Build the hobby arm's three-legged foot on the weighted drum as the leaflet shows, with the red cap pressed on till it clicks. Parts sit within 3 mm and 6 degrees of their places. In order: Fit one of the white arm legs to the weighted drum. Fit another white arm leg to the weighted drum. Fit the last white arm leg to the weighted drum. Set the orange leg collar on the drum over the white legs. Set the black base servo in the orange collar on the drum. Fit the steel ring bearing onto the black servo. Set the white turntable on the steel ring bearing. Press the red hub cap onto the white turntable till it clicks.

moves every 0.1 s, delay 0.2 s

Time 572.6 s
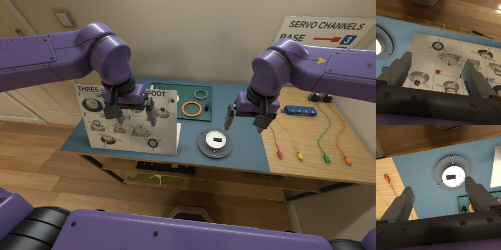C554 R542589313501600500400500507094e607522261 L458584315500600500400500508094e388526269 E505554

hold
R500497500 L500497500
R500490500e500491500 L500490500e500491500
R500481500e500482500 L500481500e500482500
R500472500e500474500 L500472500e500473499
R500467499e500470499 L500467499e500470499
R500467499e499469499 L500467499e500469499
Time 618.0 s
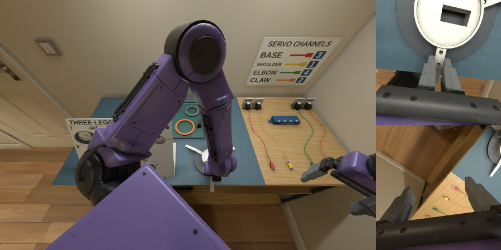C552 R585590269501600500425500567094e604523188 L526658302501599515600500496015e501526311 E543552

L500506500
L500506500
L500505500
hold
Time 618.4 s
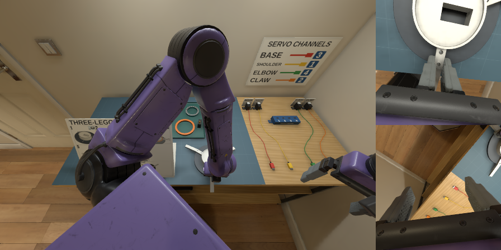C552 R585590269501600500425500567094e604523188 L526660302501599515600500496015e503527311 E543552

hold
L500500500
hold
hold
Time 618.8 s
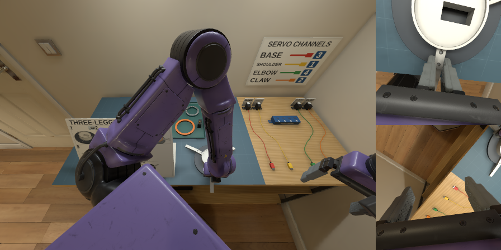C552 R585590269501600500425500567094e604523188 L526661302501599515600500496015e503528311 E543552

hold
hold
hold
L500500500500500500513
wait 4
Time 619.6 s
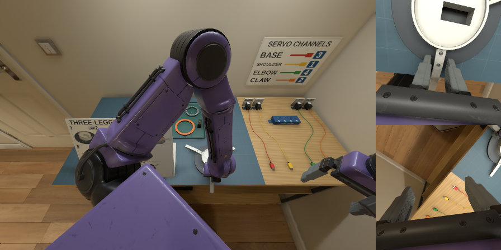C552 R585590269501600500425500567094e604523188 L526661302501599515600500496028e503528311 E543552

hold
L500485500
L500471503500499500500
L498460515499496500500
L495459530499493499500
L493468551497488499500e440488535
L490479568496484498500e439501541
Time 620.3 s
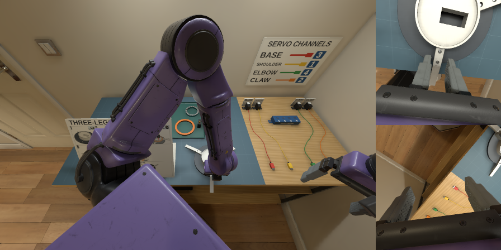C552 R585590269500600500425500567094e604523188 L526652305501599515600500499028e493521314 E543552

L488490579495480498500e440512544
L485496583495478498500e445518539
L482499584495476498500e450522534
L479500583495474499500e454524529
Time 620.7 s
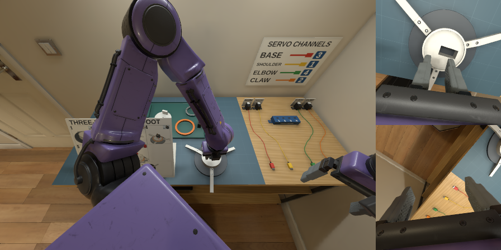C552 R585590269501600500425500567094e604523188 L523645325501599511599497516028e474522326 E543552

L475501582495474499500e457525525
L471501582496475499500e462526521
L468502581496476499500e466526518
L466503579496478500500e473528516
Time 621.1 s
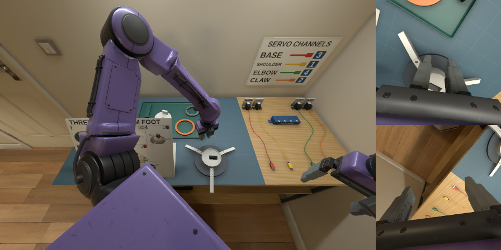C552 R585590269501600500425500567094e604523188 L516645351500600505591497542028e459530335 E543552

L467509573497481500500
L471515564498485500500
L480515544499490500500
L489509524
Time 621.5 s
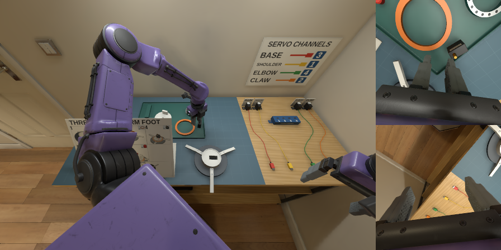C552 R585590269501600500425500567094e604523188 L506647375500600501578500562028e452539340 E543552

hold
hold
hold
hold
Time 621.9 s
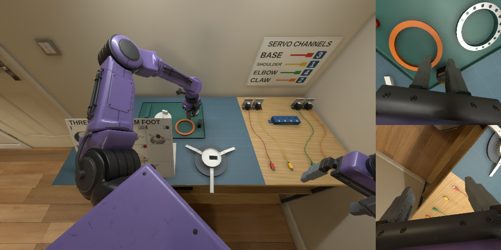C552 R585590269501600500425500567094e604523188 L502650383500600500574500567028e452543341 E543552

hold
L502513500
L503525500
L503532500
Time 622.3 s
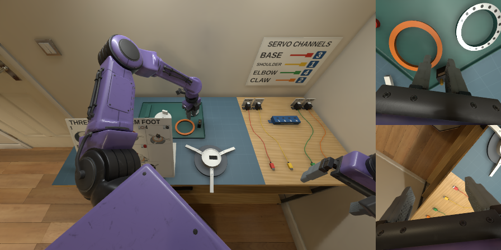C552 R585590269501600500425500567094e604523188 L502650384500600500574500567028e452543341 E543552

L502530500
L501526500
L500522499
L500515500
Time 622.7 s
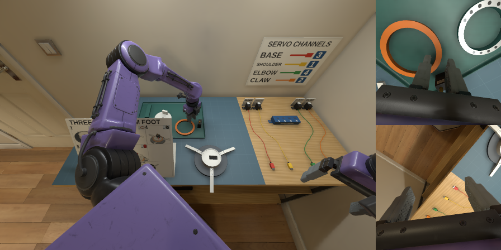C552 R585590269501600500425500567094e604523188 L502659384500600500574500567028e456548343 E543552

L500508500500500500472
hold
hold
hold
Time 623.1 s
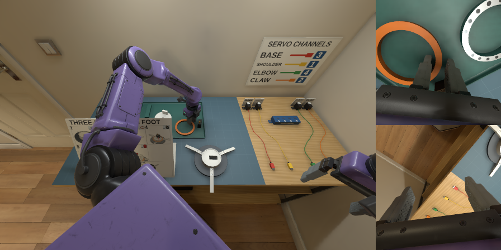C552 R585590269501600500425500567094e604523188 L503663384500600500574500567012e457550344 E543552

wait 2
L500487499500498500500
L502473496500495500500
L508457484500486500500e492467489
L514451468500477500500
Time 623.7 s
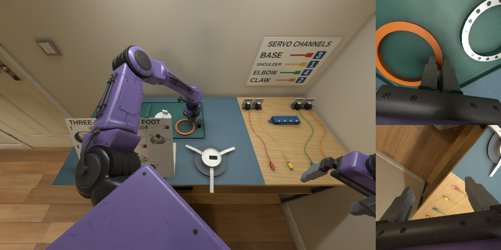C552 R585590269501600500425501567094e604523188 L503661383500600500573500568012e456548343 E543552

L521457449500466500500
L527468435500458501500
L531482426499453501500
L532492422499450501500
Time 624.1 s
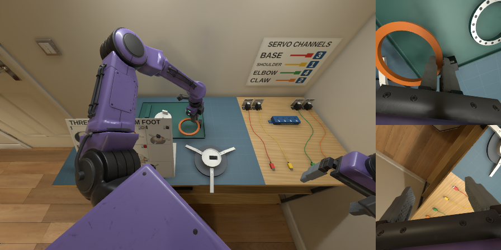C552 R585590269501600500425501567094e604523188 L509647371501600501549499587012e459534337 E543552

L532501421499452500500
L530508424499457500500
L524516438499467500500
L517522454499477500500
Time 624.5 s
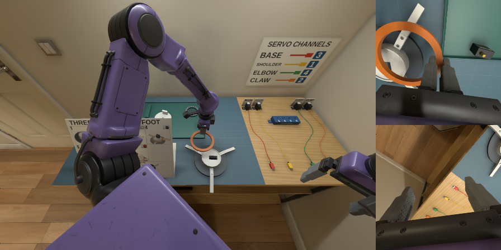C552 R585590269501600500425501567094e604523188 L519646347500600501499499600012e476522325 E543552

L510520473
hold
L502505496500498500500
hold
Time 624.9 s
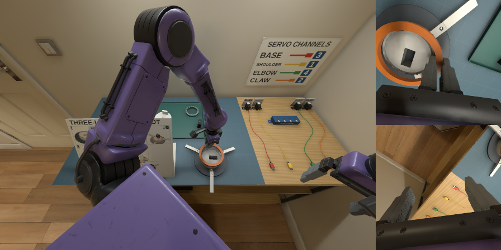C552 R585590269501600500425500567094e604523188 L524652336500600500479500598012e488523320 E543552

hold
hold
L500501499
L500503499
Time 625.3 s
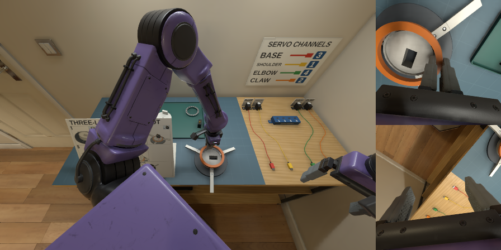C552 R585590269501600500425500567094e604523188 L524652335500600500479500598012e489523320 E543552

L500504498
L500505499
L500506499
L500507500
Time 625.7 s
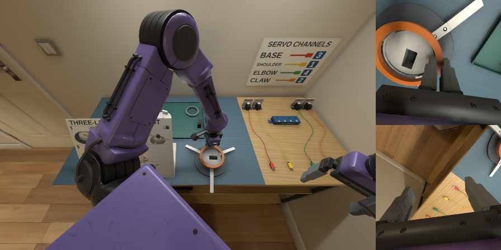C552 R585590269501600500425500567094e604523188 L524653335500600500479500598012e489524320 E543552

L499506500
L500500500
hold
hold
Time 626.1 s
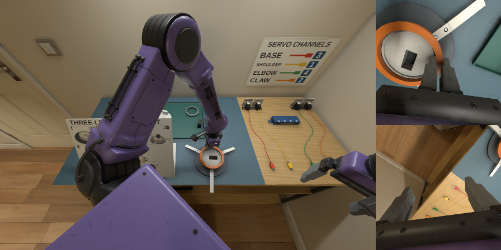C552 R585590269501600500425500567094e604523188 L524654335499600500479500598012e490524320 E543552

hold
hold
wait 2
L499500500
L498499501
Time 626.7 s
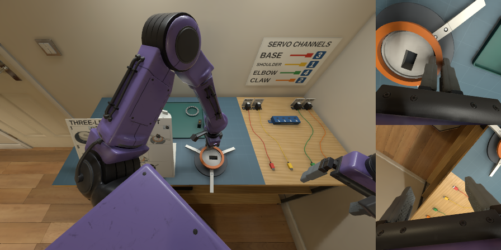C552 R585590269501600500425500567094e604523188 L524654335500600500479500598012e490524320 E543552

L498500501501500500500
L499501501
L500503500
L500504500
hold
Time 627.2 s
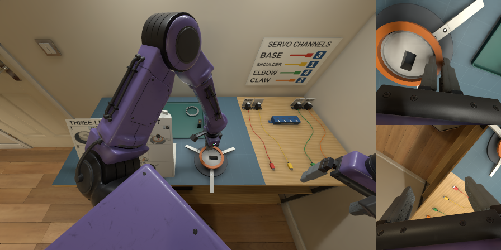C552 R585590269501600500425500567094e604523188 L524655335500600501479499598012e490524320 E543552

hold
hold
hold
L500501500500500500513
hold
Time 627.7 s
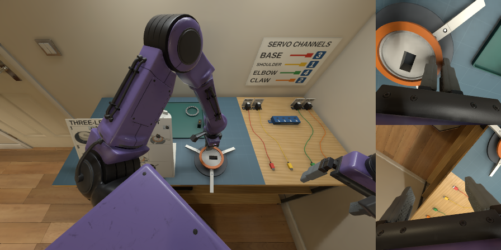C552 R585590269501600500425500567094e604523188 L524655335500600501479499598012e491525320 E543552

hold
hold
L499485503500495500500
L498472510500489500500
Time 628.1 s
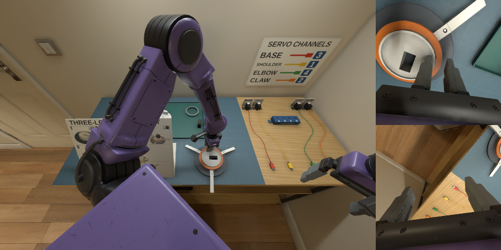C552 R585590269501600500425500567094e604523188 L524655335500600501479499598025e491525320 E543552

L495463527500476500500
L491466545499465500500
L489476559499454500500
L487486567499449500511
